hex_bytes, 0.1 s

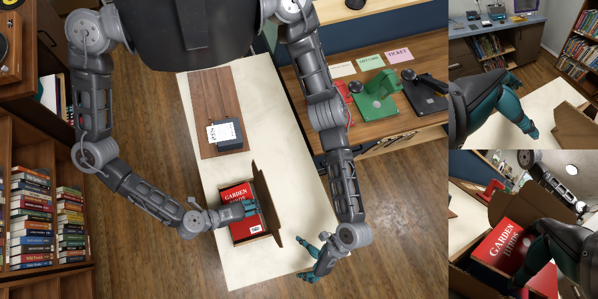R 40 946 111, 36 93 11, 89 -37 27, 96, tips 15 -13 122, 21 112 120, 4 112 121, -13 112 119. L 235 931 -49, -50 85 18, -1 -22 98, 96, tips 15 12 123, 21 -106 124, 4 -106 125, -13 -107 122. Camera 1065, -2 94 34, 100 2 0

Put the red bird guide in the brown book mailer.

7FF80F84B80080080002B80080080080080080080080080080080080080B7F9808800800800000800800800800800800800800800800800800
